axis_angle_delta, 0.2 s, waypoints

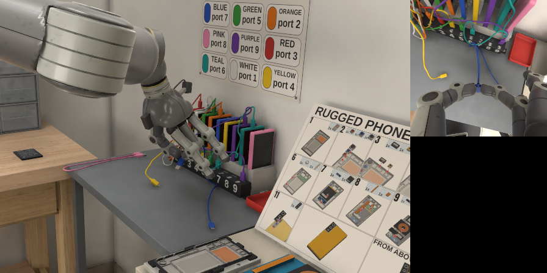R 566 -202 113, 38 -12 -92, -10 -99 9, 7, tips 0 -17 159, 30 102 173, 0 13 160, -30 102 173. Base. Camera -263 -810 473, 80 53 -29, 56 -83 4

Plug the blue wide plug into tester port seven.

position: 2.5 -0.2 0.4; rotation: -0.14 -0.91 -0.38 9.5; gripper: 0.0; thumb: 0.0 1.5 -1.0; index: 0.0 -0.2 0.2; middle: 0.0 -2.1 -1.4; ring: 0.0 -0.3 0.2
base: 0.0 0.0 0.0
